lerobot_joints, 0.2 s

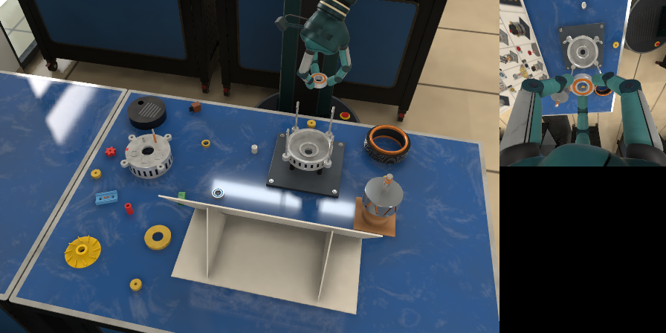R joints 0 58 67 -27 -94 -145, 673 -53 309, 0 0 -100, -71 70 0, 34, tips 0 -26 152, 22 13 152, -22 13 151. Torso joints 730. Base. Camera 1472 -161 981, -63 -4 -78, -5 100 -1
{"j1.pos": 0.4, "j2.pos": 58.5, "j3.pos": 67.1, "j4.pos": -26.7, "j5.pos": -94.1, "j6.pos": -145.5, "grip.pos": 23, "thumb_x.pos": 0.0, "thumb_y.pos": -25.7, "thumb_z.pos": 151.6, "index_x.pos": 22.0, "index_y.pos": 12.7, "index_z.pos": 151.6, "middle_x.pos": -21.7, "middle_y.pos": 12.5, "middle_z.pos": 151.4, "t1.pos": 730.0, "forward.pos": 0.0, "left.pos": 0.0, "turn_left.pos": 0.0}

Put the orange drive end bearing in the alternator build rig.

{"j1.pos": 0.4, "j2.pos": 59.0, "j3.pos": 67.3, "j4.pos": -26.7, "j5.pos": -94.6, "j6.pos": -145.7, "grip.pos": 13, "thumb_x.pos": 0.0, "thumb_y.pos": -14.3, "thumb_z.pos": 147.3, "index_x.pos": 9.1, "index_y.pos": 2.7, "index_z.pos": 145.4, "middle_x.pos": -9.7, "middle_y.pos": 2.5, "middle_z.pos": 145.4, "t1.pos": 705.7, "forward.pos": 0.0, "left.pos": 0.0, "turn_left.pos": 0.0}
